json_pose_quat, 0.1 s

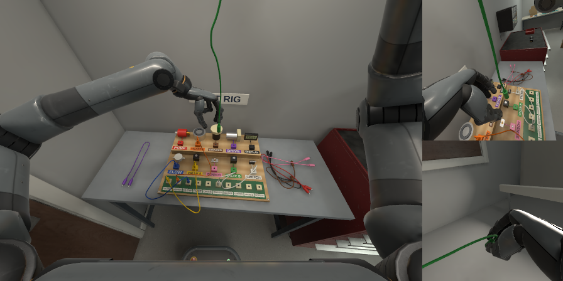R 526 -25 772, 73 53 -43, 1 62 79, 3, tips 16 35 123, 24 56 124, 6 53 124, -14 43 56. L 506 1 315, -28 -20 -94, -58 81 0, 36, tips 17 -21 124, 26 -73 125, 6 -73 124, -13 -40 67. Base. Head 0 49. Camera 129 0 643, 66 0 -75, 0 -100 0
{"right": {"position": [0.526, -0.025, 0.772], "rotation": [0.356, 0.177, 0.826, 0.400], "gripper": 0.003, "thumb": [0.016, 0.035, 0.123], "index": [0.024, 0.056, 0.124], "middle": [0.006, 0.053, 0.124], "ring": [-0.014, 0.043, 0.056]}, "left": {"position": [0.506, 0.001, 0.315], "rotation": [0.167, 0.300, -0.938, 0.054], "gripper": 0.036, "thumb": [0.017, -0.021, 0.124], "index": [0.026, -0.073, 0.125], "middle": [0.006, -0.073, 0.124], "ring": [-0.013, -0.040, 0.067]}, "base": [0.000, 0.000, 0.000], "head": [0.000, 0.848]}

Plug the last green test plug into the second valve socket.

{"right": {"gripper": 0.000, "thumb": [0.019, 0.049, 0.118], "index": [0.023, 0.044, 0.119], "middle": [0.006, 0.052, 0.123], "ring": [-0.013, 0.043, 0.056]}, "left": {"position": [0.500, -0.010, 0.315], "gripper": 0.030, "thumb": [0.017, -0.026, 0.124], "index": [0.026, -0.068, 0.125], "middle": [0.006, -0.069, 0.124], "ring": [-0.013, -0.041, 0.066]}}
